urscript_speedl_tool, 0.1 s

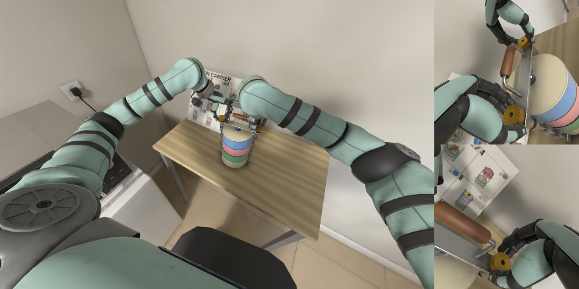R 143 358 393, 1 100 1, 66 -1 75, 25, tips 12 21 104, 20 57 105, 5 60 105. L 13 360 456, 0 100 1, -96 0 -28, 25, tips 14 -21 104, 21 -59 105, 5 -58 105. Base. Head 20 47. Camera 592, -1 76 66, 100 1 0

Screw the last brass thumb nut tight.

speedl(in_tool([0.009, -0.003, 0.005, 0.00, 0.01, -1.68]), a=5) # right
rq_move(165) # right
set_thumb([0.000, 0.000, 0.000]) # right
set_index([0.000, 0.000, 0.000]) # right
set_middle([0.000, 0.000, 0.000]) # right
speedl(in_tool([-0.003, 0.005, -0.002, -0.04, -0.02, -1.72]), a=5) # left
rq_move(163) # left
set_thumb([0.000, 0.000, 0.000]) # left
set_index([0.000, 0.000, 0.000]) # left
set_middle([0.000, 0.000, 0.000]) # left
set_base([0.000, 0.000, 0.00])
set_head([0.00, 0.00])
